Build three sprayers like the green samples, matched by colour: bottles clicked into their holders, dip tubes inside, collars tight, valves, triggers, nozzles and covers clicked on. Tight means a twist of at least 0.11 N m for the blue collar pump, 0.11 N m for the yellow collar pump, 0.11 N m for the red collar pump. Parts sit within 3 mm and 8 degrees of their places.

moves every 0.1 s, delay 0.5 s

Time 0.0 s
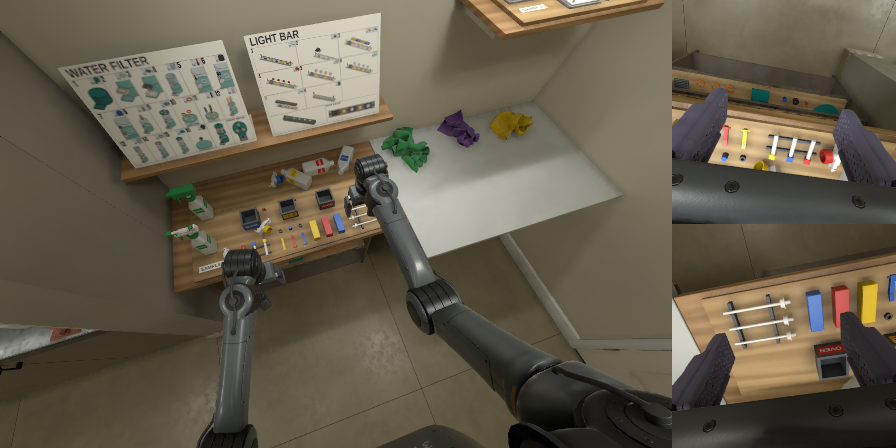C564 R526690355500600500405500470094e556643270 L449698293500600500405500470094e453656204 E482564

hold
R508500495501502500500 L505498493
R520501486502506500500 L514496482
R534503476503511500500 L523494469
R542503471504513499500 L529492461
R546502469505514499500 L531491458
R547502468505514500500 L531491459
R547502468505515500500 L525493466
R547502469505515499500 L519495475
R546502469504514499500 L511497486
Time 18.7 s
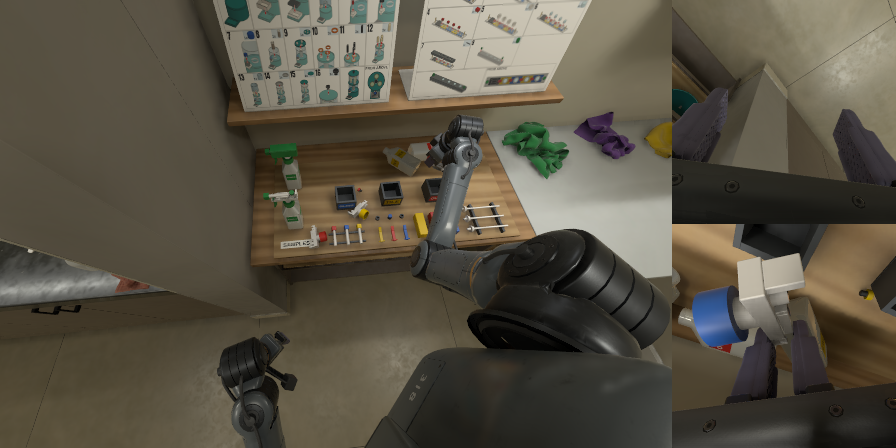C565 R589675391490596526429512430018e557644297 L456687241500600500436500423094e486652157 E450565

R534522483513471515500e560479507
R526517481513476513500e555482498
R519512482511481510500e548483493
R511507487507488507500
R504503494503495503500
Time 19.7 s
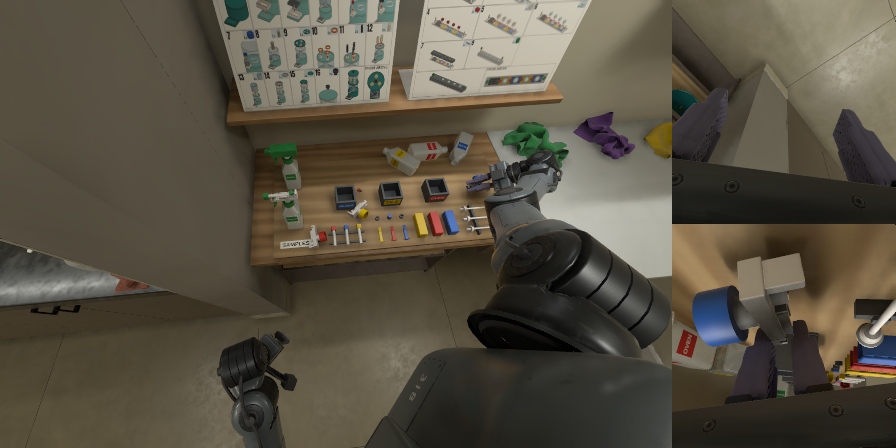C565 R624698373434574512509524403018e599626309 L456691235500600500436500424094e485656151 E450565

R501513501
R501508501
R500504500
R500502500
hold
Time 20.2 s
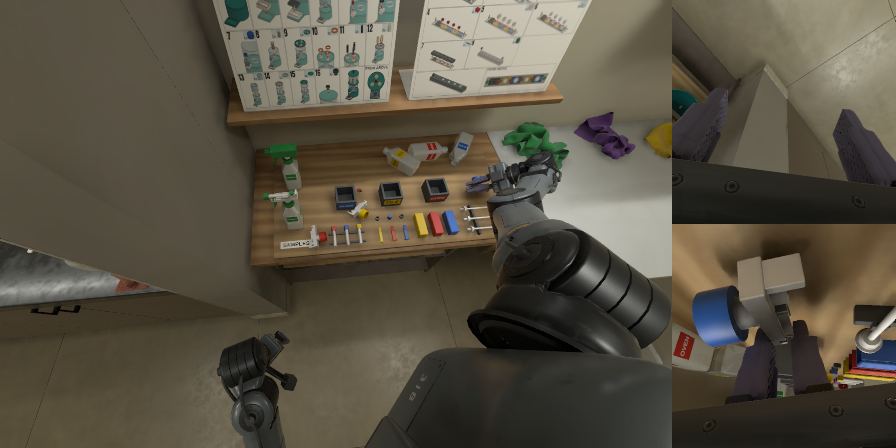C565 R623697379434574512509524403018e602621314 L456687240500600500436500423094e485652157 E450565

hold
hold
hold
R500500500500500500511
hold
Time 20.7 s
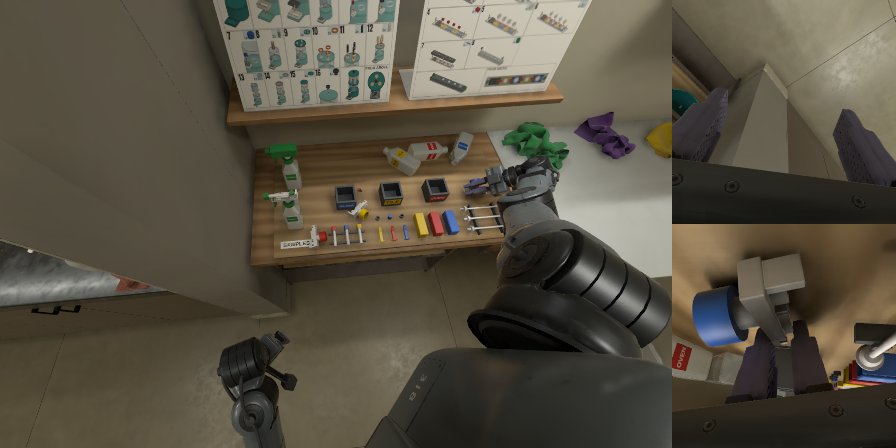C565 R623699379434574512509524403018e605619314 L457687241500600500436500423094e485652157 E450565

hold
hold
hold
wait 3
R507488499
R513476499500502499503
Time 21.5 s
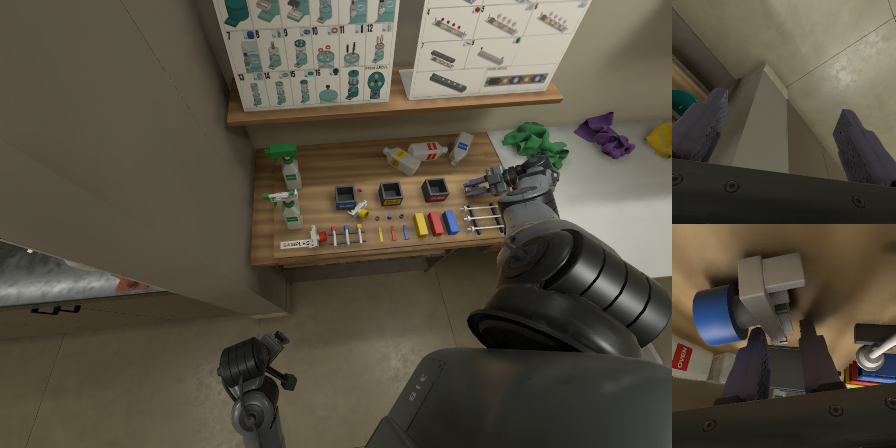C565 R623703373434574512509524403029e604623308 L456691235500600500435500424094e485656151 E450565

R509474504498510497500
R497479509495519495500
R482484512493527493500e441521509
R473485514492532493503
R465486513491536492500
R457486512491538491500
R449487510492537491500
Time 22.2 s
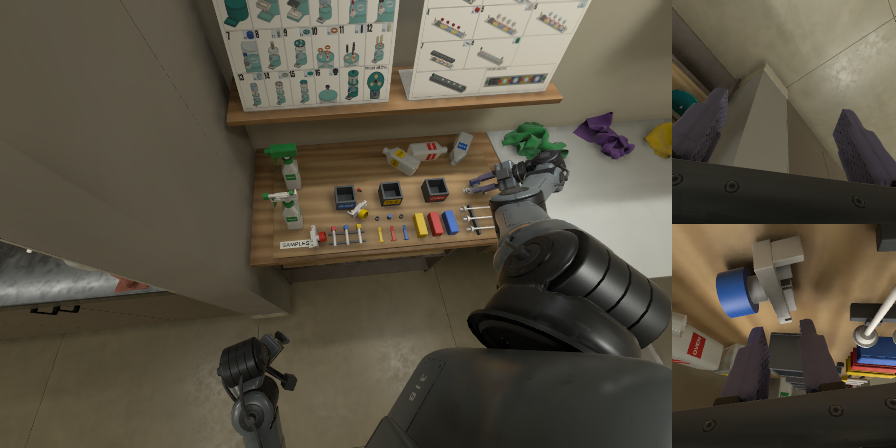C565 R627694374439577517499522402029e592629310 L456691235500600500435500424094e485656151 E450565

R444487507493536493500
R441489505494535496500
R439492503495534498500
R437496501495532500500
R436500499496530501500
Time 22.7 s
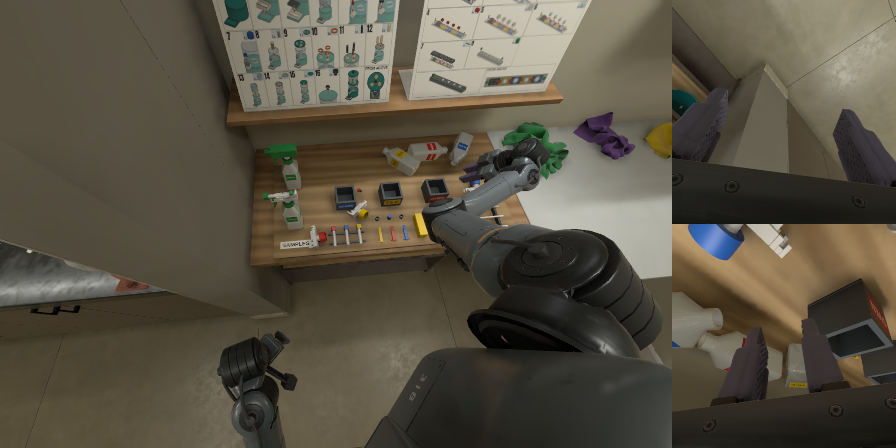C565 R610682387470589534443512419032e557638308 L456687241500600500436500423094e485652157 E450565

R437503498496529502500
R437506496495529504500
R437510495493529505500
R438514494492530506500
R440519494490531507500
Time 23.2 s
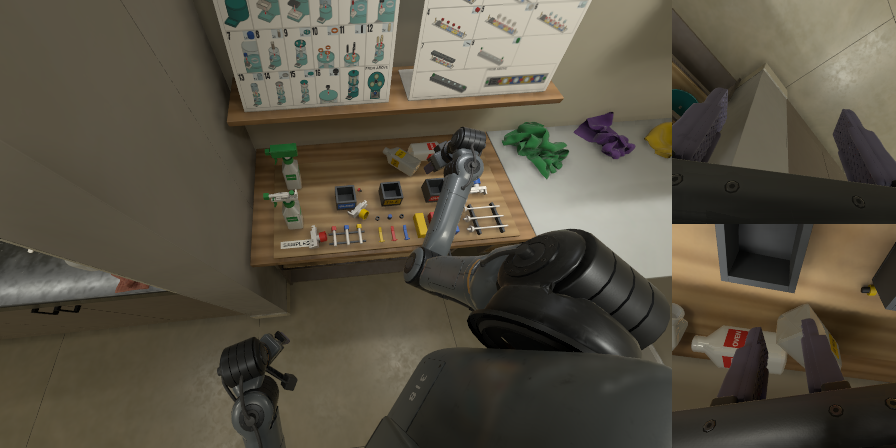C565 R578677388498594534406510467032e561649284 L456687240500600500436500423094e485652157 E450565

R444526493488531508500
R453527494488527508500
R467524494489521506500
R481517496492514504500
hold
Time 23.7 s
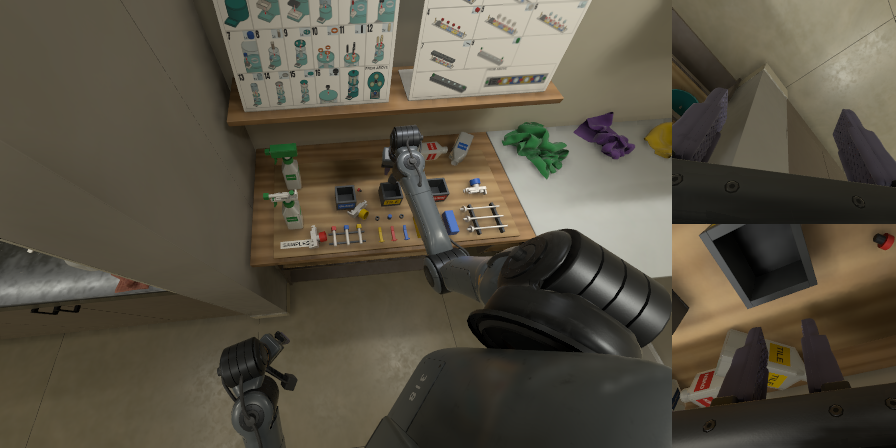C565 R543682386507598520403502522032e565647292 L457687241500600500436500423094e485652157 E450565

R499501500
hold
hold
R499511500
R499522500
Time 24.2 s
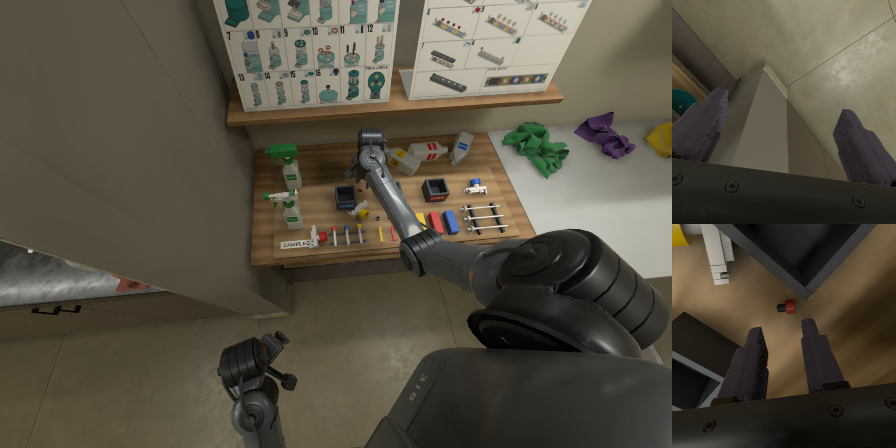C565 R525694383500600500419500559032e552643299 L456687241500600500436500423094e485652157 E450565

R499522499
R500516500
R501508501
hold
hold
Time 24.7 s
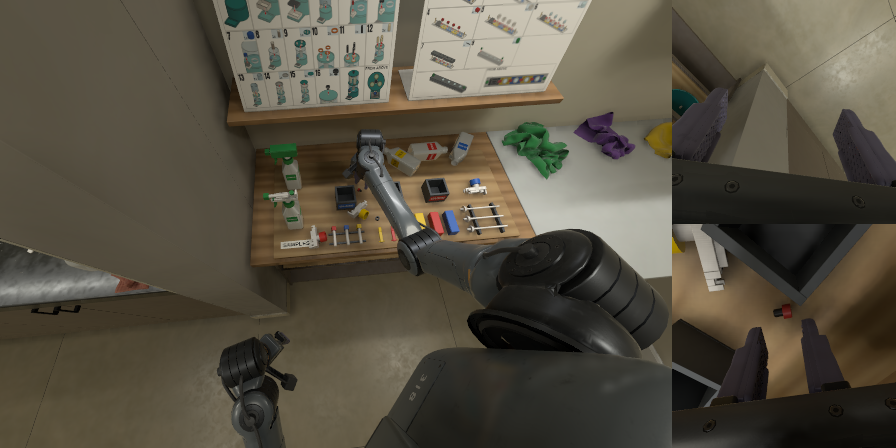C565 R524697383500600500419500558032e550643298 L457687241500600500436500423094e485652157 E450565

R499500500500499500468
hold
R500500500500500500500
hold
hold
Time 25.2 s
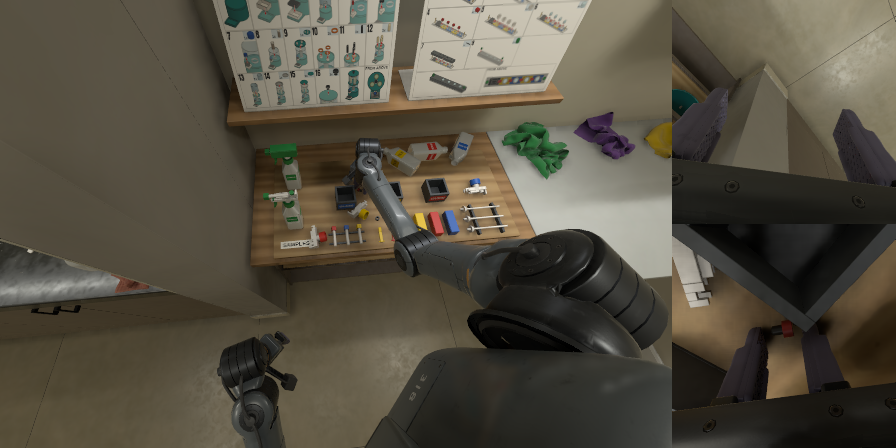C565 R524703383500600500419500558032e549643298 L456687241500600500436500423094e485652157 E450565

hold
hold
hold
R500490500
R498480502502497500500
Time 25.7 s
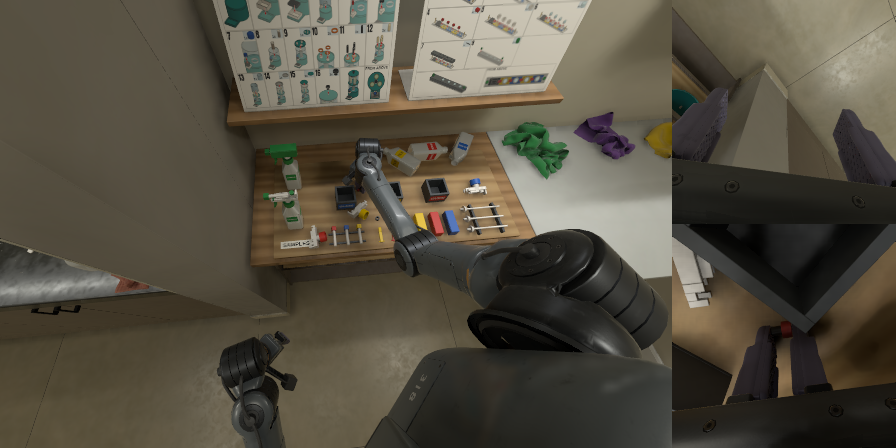C565 R524703383500600500418500558016e549643298 L456687241500600500436500423094e485652157 E450565

R491481510507488498500
R484487518512477496500
R477489520515469494500
R473489517515464492500
R471488510513461489500
R471488504510460487500
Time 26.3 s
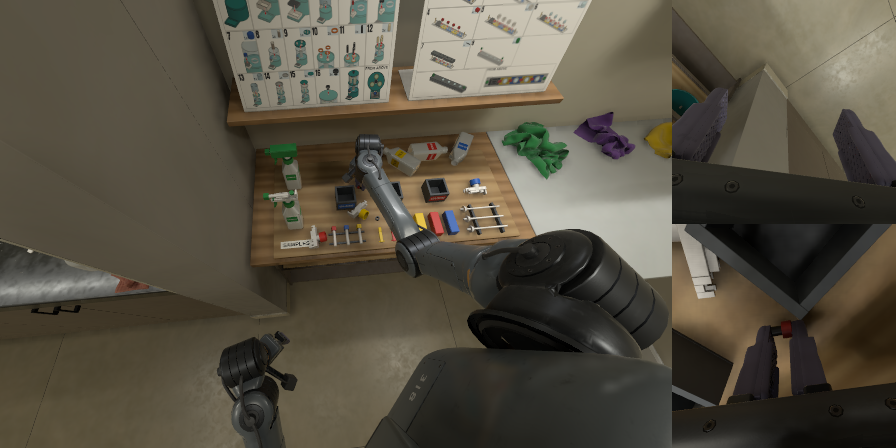C565 R523697385501600505414499551016e551644298 L457687241500600500436500423094e485652157 E450565

R470490496506459486500
R469492490502458486500
R469497483497458486500
R470501478493458486500
R472505475490459488500
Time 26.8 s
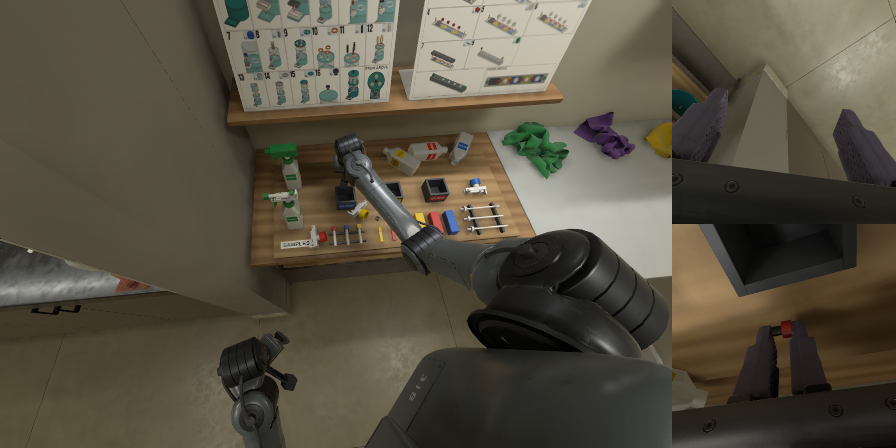C565 R508691392506595532402511485016e556643300 L456687241500600500436500423094e485652157 E450565

R474509473487460491500
R477514471484462494500
R479515472483464496500
R483515475484470498500
R487512481487478500500
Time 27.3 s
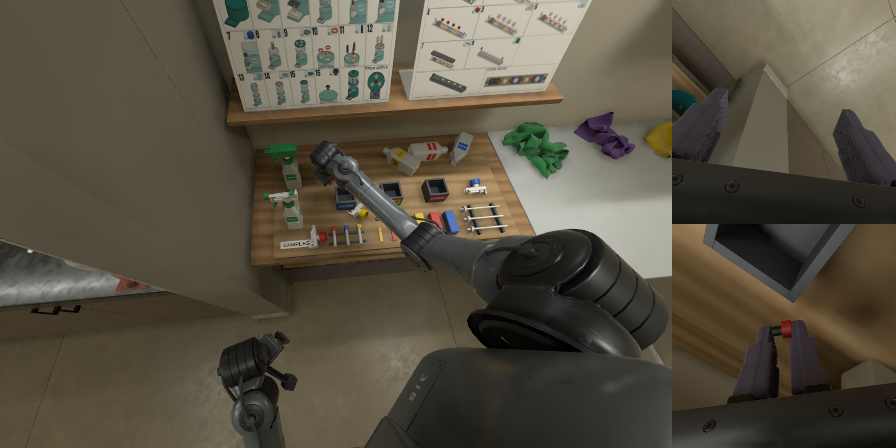C565 R492690382504595529448527419016e552642301 L456687240500600500436500423094e485652157 E450565

R493507490492488500500
R498502497497496500500
hold
hold
hold
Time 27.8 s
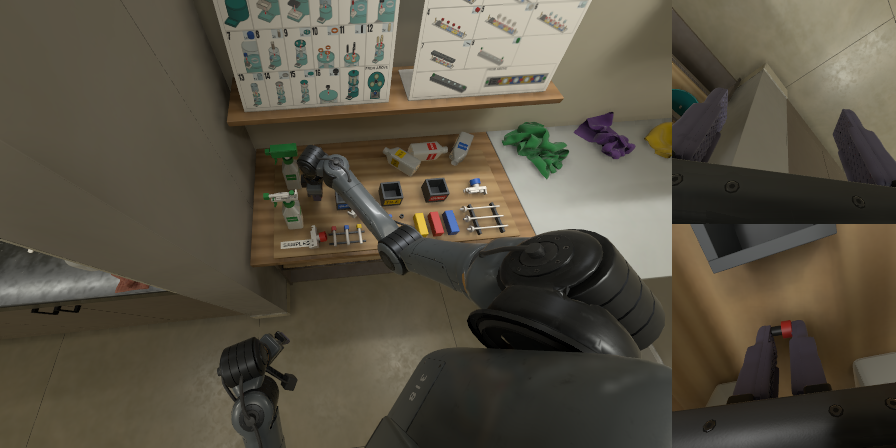C565 R481697368500600502506502400016e537640299 L456687241500600500436500423094e485652157 E450565

hold
R501500501
R502500501
hold
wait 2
R500507500
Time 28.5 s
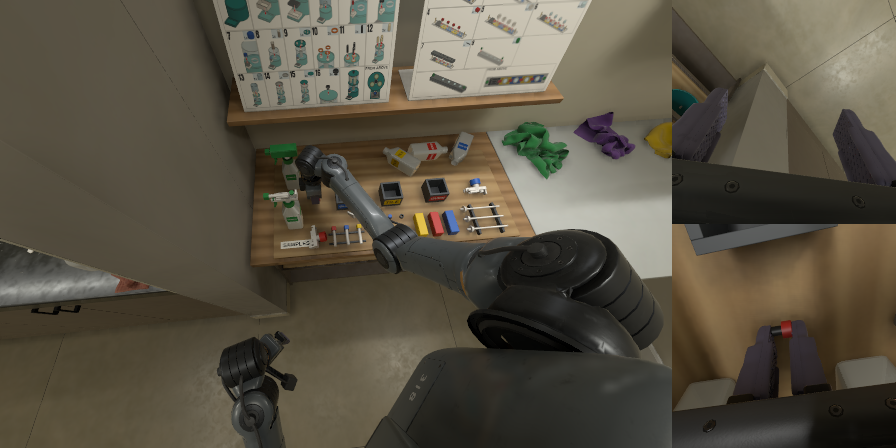C565 R481698368500600500510500401016e536639299 L456687241500600500436500423094e485652157 E450565

R500513500
R500513500
R499509500
R499504500
R500501500
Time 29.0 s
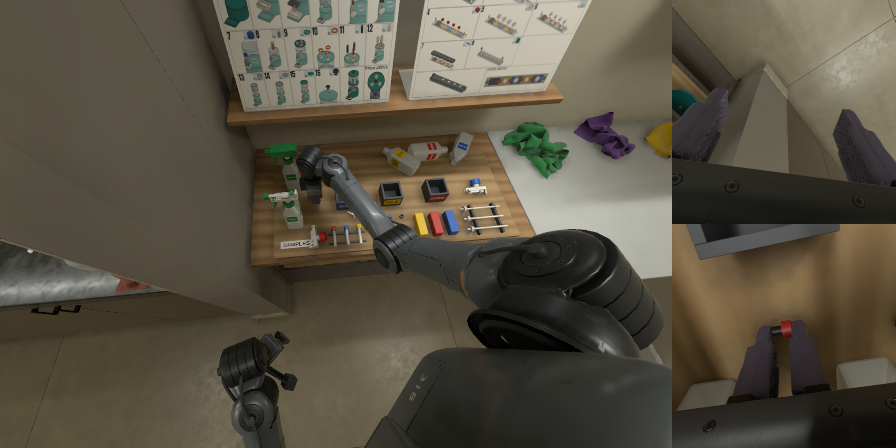C565 R481699368500600500510500400016e537639299 L456687241500600500436500423094e485652157 E450565

hold
hold
hold
hold
hold
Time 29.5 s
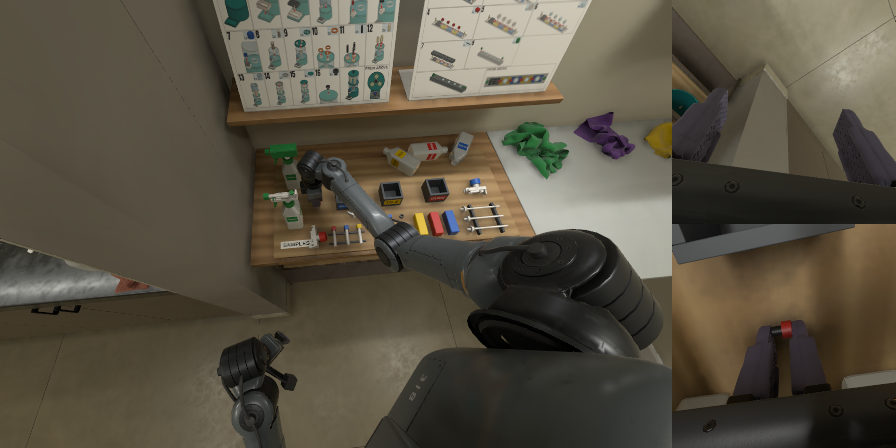C565 R481703368500600500510500400016e537639300 L456687241500600500436500423094e485652157 E450565

hold
R499500500500500500511
hold
R500500500
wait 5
R500488500501500501500
R499477500501500502500
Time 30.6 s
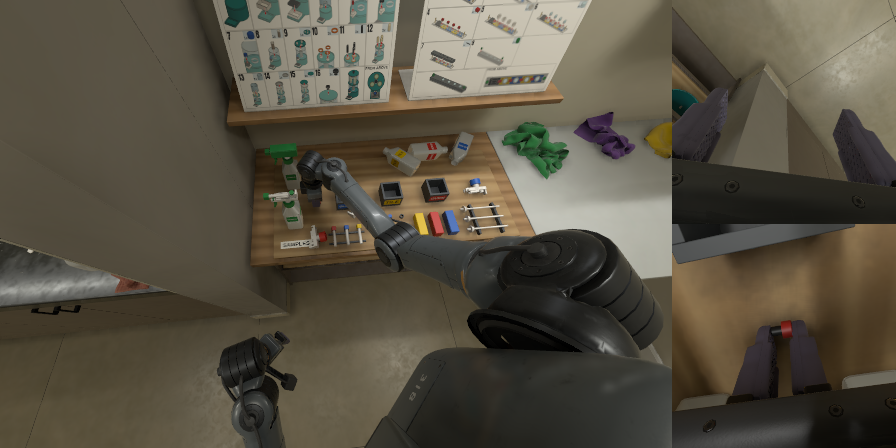C565 R481703368500600500510500400027e537639300 L457687240500600500436500423094e485652157 E450565

R499483499e496499499
Re498496506
Re499495510
Re499494511
Re499493511
Re500492512
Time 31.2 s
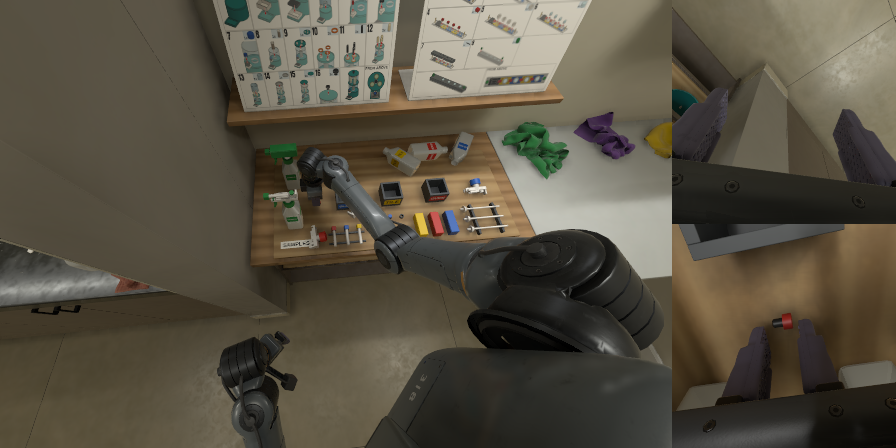C565 R481697368498600501510501400027e536639299 L457687240500600500436500423094e485652157 E450565

R499497500501500504540e502496507
R496487499503500515540
R496476497505502525540
R503467496504508527540e490517458
R511464499500518524540
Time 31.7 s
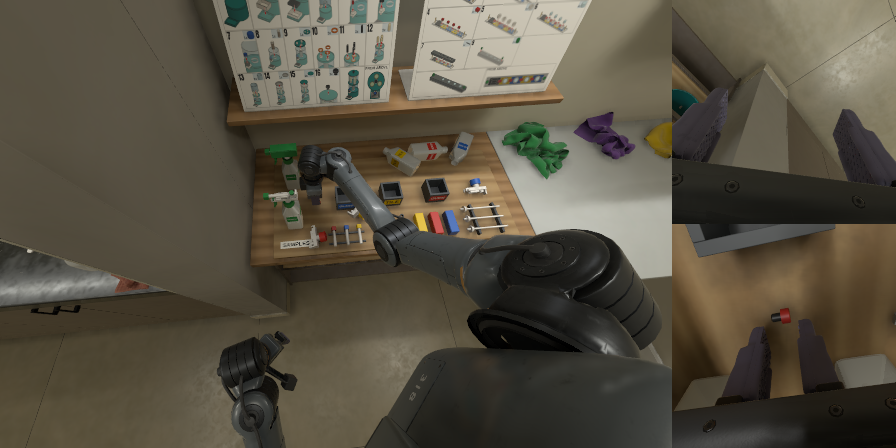C565 R480701362498600501510501400027e536640299 L456691235500600500435500424094e485655151 E450565

R513470500492531518540
R514477499484539514533
R514480498479543512500
R516481498477543510500
R518482498476543509500e470481491
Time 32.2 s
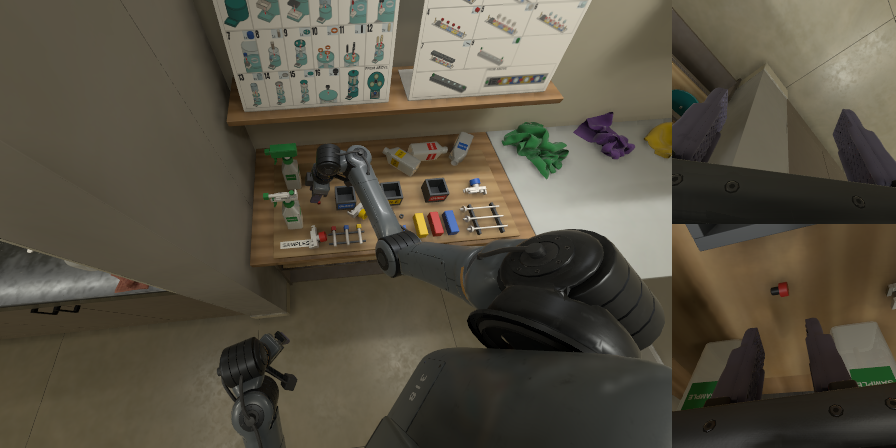C565 R481685367464593509499509400053e532642290 L457687240500600500436500423094e485652157 E450565

R518483499476543508500e474479501
R518485499475543507500e478478507
R519488499475543505500e484482508
R520491498474543504500e491490504
R520494497475543503500e498498500
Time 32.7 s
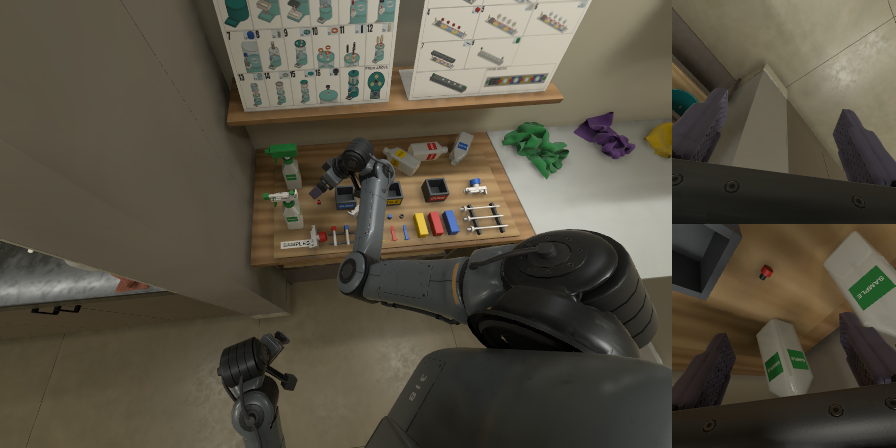C565 R489672366450586513433472431093e510632280 L456687240500600500436500423094e485652157 E450565

R520497497476543501500e504505497
R520501497476543500500e509510497
R520505497478543498500e515516495
R519509497479544496500e525524490
R518513496480544495500e535531486
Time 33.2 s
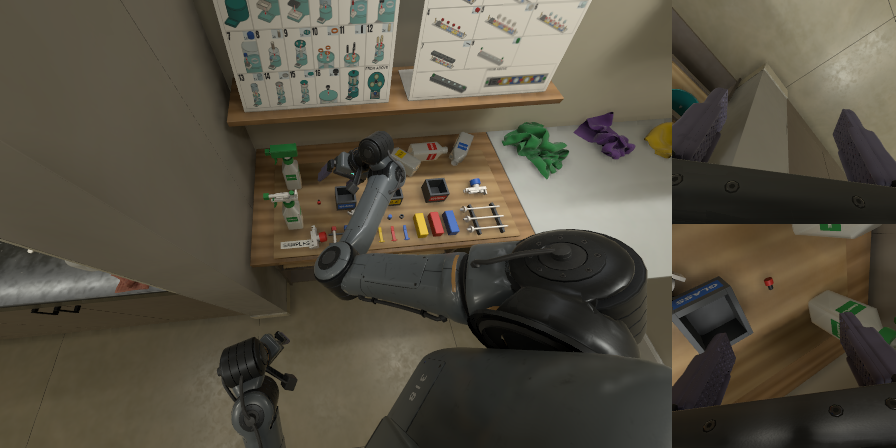C565 R500666366452587513415450518093e503625282 L456687240500600500436500423094e485652157 E450565

R517517495482544494500
R516522495485544492500
R515526495487544490500e549526492
R514531494488544489500e562526494
R512533493490542489500e565521498
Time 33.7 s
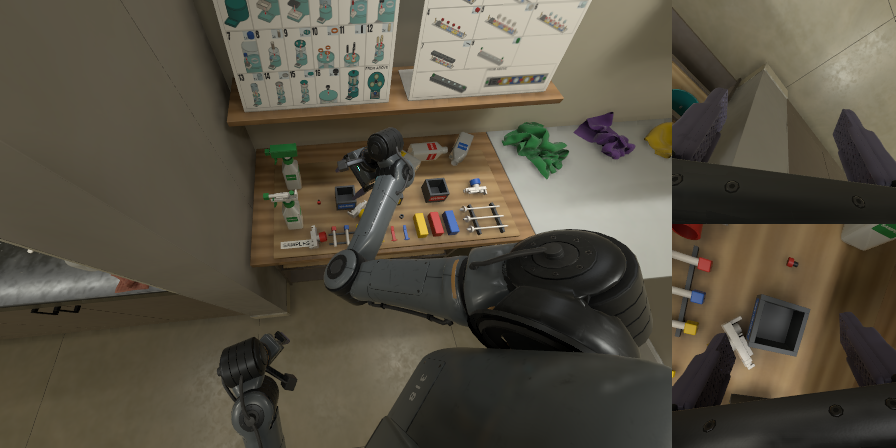C565 R511668364465593510463477590093e514636278 L456687241500600500436500423094e486652157 E450565

R509531494494535489500e554512504
R505523496496526491500e537505507
R502511498498513496500e518501504
hold
R500500500
